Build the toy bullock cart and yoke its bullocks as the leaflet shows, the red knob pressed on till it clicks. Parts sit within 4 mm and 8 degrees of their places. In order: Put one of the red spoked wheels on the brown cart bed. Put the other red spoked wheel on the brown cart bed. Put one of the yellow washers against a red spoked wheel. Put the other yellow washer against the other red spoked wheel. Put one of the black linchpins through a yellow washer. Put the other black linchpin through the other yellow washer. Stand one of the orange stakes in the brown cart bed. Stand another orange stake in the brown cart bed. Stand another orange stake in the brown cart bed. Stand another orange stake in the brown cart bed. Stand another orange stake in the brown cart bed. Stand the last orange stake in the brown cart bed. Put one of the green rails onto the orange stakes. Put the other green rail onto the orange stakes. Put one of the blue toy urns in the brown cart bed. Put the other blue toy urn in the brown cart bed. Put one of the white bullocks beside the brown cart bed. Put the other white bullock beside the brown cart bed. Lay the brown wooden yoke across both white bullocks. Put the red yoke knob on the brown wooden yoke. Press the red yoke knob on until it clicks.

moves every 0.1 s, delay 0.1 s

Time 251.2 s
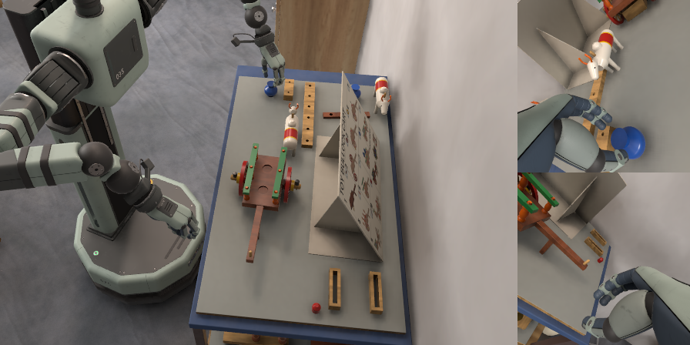C551 R462746403508600497594492467024t513521605i520557605m506558605r492534555e368690400 L516773563498600500437499577038t512486604i520435606m505435605r492466556e480662603

hold
hold
hold
R500499501
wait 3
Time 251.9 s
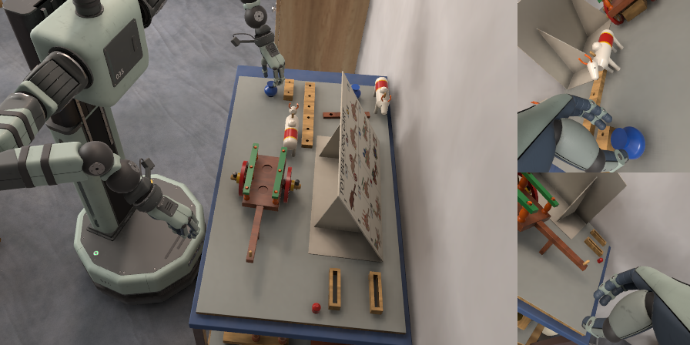C551 R462746403508600497594491467024t513521605i520557605m506558605r492534555e369689400 L516773563498600500437499577038t512486604i520435606m505435605r492466556e480662603

L499505501
L499511501
L499514501
L500513500
hold
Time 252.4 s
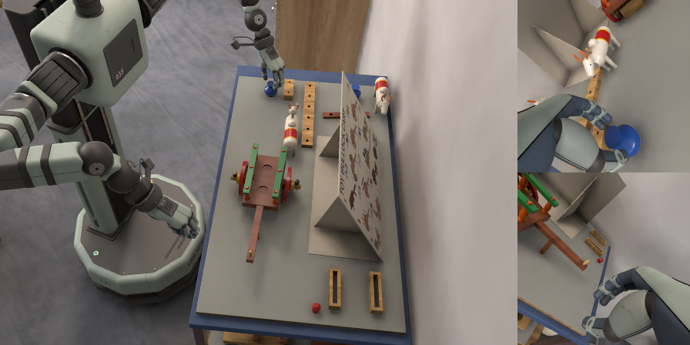C551 R462746403508600497594491467024t513521605i520557605m506558605r492534555e369689400 L516777563498600500437499577038t512486604i520435606m505435605r492466556e482666604

L499502500
hold
Lt500496500i500504500m500504500
Lt500495500i500506500m500505500
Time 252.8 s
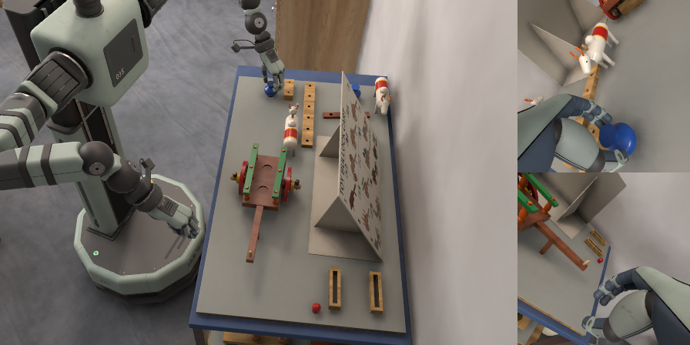C551 R462746403508600497594491467024t513521605i520557605m506558605r492534555e369689400 L516778563498600500437499577038t512486604i520435606m505435605r492466556e483667604

Lt500495500i500506500m500505500
Lt500496500i500507500m500505500
Lt500496500i500507500m500505500
Lt500496500i500507500m500505500
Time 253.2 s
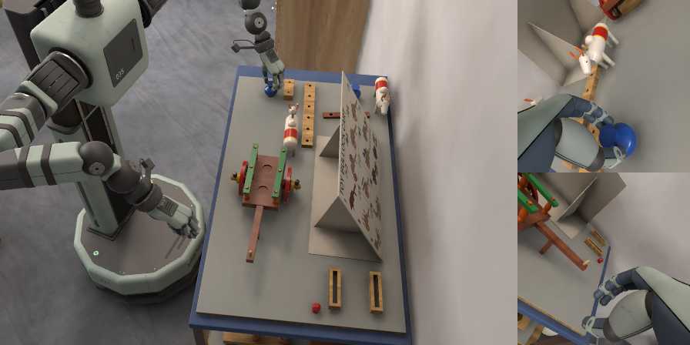C551 R462746403508600497594491467024t513521605i520557605m506558605r492534555e369689400 L516778563498600500437499577026t512481604i520443606m505442605r492466556e483667604

Lt500496500i500507500m500505500
Lt500496500i500507500m500505500
Lt500498500i500507499m500501500
Lt500497499i499503499m500502499
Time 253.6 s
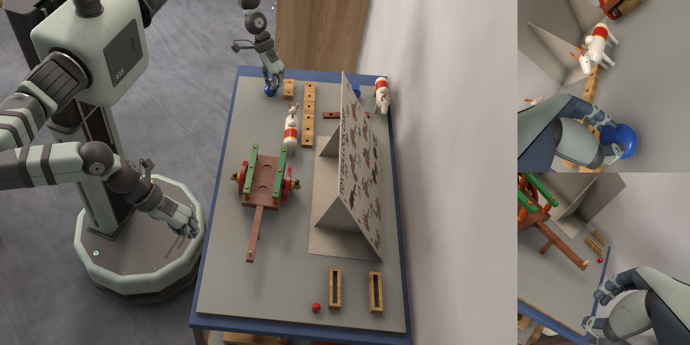C551 R462746403508600497594491467024t513521605i520557605m506558605r492534555e369689400 L516778562498600500437499577017t512478605i520450606m505447606r492466556e483667604

L499500501t501494498m500502498r500500498
Lm500502499
Lt501494499i500502499m500503499r500500497
Lt500496500i500503499
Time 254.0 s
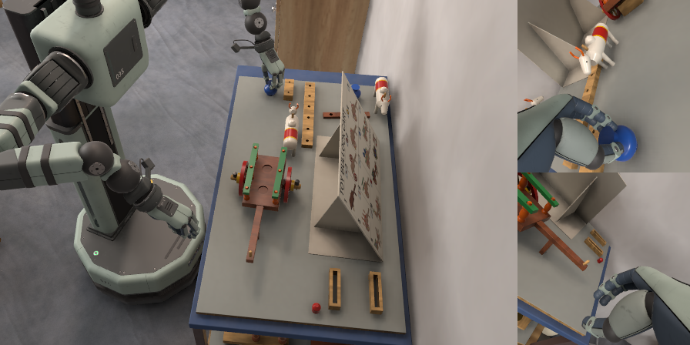C551 R462746403508600497594491467024t513521605i520557605m506558605r492534555e369689400 L516778563498600500437499577015t513476604i520451606m505447605r492466554e483667604

Lr500500498
Lr500499498
hold
hold
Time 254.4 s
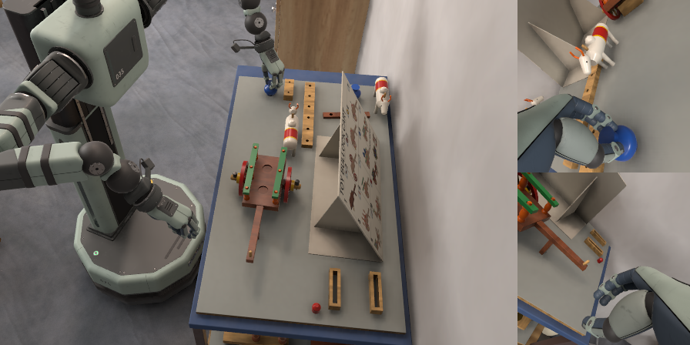C551 R462746403508600497594491467024t513521605i520557605m506558605r492534555e369689400 L516778563498600500437499577015t512477605i520452605m505447605r492465551e483667604

Lt501495499
L500500501
hold
hold
hold
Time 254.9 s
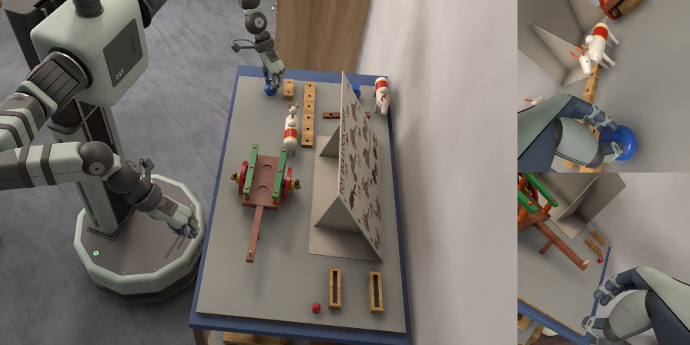C551 R462746403508600497594491467024t513521605i520557605m506558605r492534555e369689400 L516778563498600500437499577015t513477605i520452605m506447605r492465551e483667604

L499490499
L499478497500501500500
L499464492e484472494
L499455488500502500500e478466491
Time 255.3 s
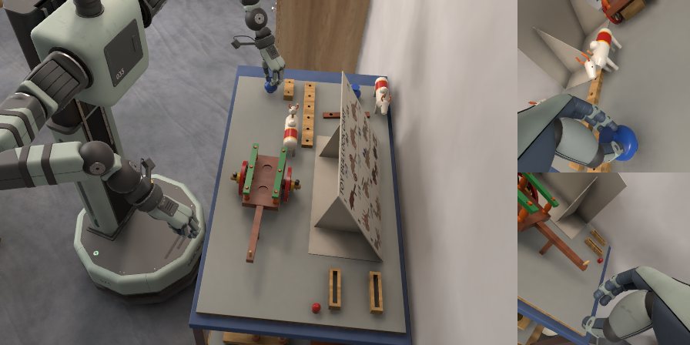C551 R462746403508600497594492467024t513521605i520557605m506558605r492534555e369689400 L516771561498600500437499578014t513476605i520452605m505447605r492465551e479660603

L498449484500502499500
L497449480500503499500
L498453471500504499500
L498461462500505500500
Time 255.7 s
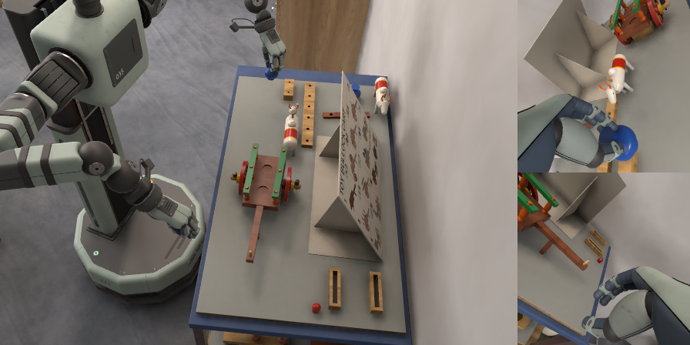C551 R462746403508600497594491467024t513521605i520557605m506558605r492534555e369689400 L515750552500600500441500581014t513476605i520452605m505447605r492465551e468645596

L497474454500506500500
L497485448499508499500
L497493445499508498500
L498497444499508498500
